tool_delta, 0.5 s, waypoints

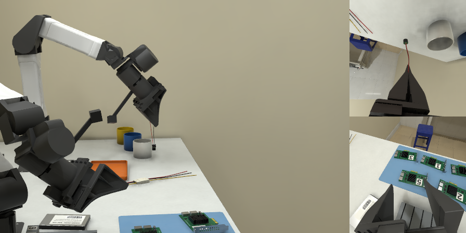R -121 355 1128, 70 63 32, 55 -20 -81, 75. L -59 359 1745, 63 73 27, -37 -3 93, 0. Camera 478, 0 19 98, 100 -1 0

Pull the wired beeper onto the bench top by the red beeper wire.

L530477542504497503500
